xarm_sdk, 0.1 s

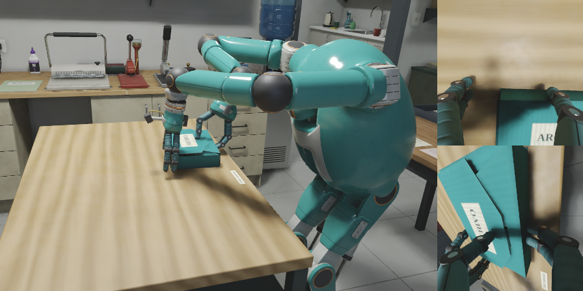R 443 -72 886, 51 14 -85, -86 17 -48, 52, tips 0 -35 145, 12 34 147, -12 34 146. L 590 10 878, 13 -7 -99, -8 -99 6, 125, tips 0 72 145, 12 -70 147, -12 -71 147. Base. Camera 778 1070 1335, -29 -89 -36, -95 30 4
right.set_servo_cartesian([442.5, -72.5, 886.3, -150.5, 12.0, -94.8])
right.set_gripper_position(350)
right.move_thumb(0.0, -34.7, 145.5)
right.move_index(11.5, 34.4, 146.7)
right.move_middle(-11.5, 34.1, 146.0)
left.set_servo_cartesian([589.7, 9.8, 877.5, 176.3, -7.6, -4.1])
left.set_gripper_position(842)
left.move_thumb(0.0, 71.7, 145.3)
left.move_index(11.5, -70.2, 146.8)
left.move_middle(-11.5, -70.5, 146.7)
base.move(0.0, 0.0, 0.0)

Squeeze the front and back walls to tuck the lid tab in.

right.set_servo_cartesian([443.6, -72.9, 882.7, -150.5, 12.0, -94.8])
right.set_gripper_position(337)
right.move_thumb(0.0, -34.2, 145.3)
right.move_index(11.5, 32.8, 146.2)
right.move_middle(-11.5, 33.1, 145.9)
left.set_servo_cartesian([589.7, 9.7, 877.3, 176.3, -7.6, -4.2])
left.set_gripper_position(843)
left.move_thumb(0.0, 71.3, 145.0)
left.move_index(11.5, -70.1, 146.9)
left.move_middle(-11.5, -70.9, 146.3)
base.move(0.0, -0.1, 0.0)
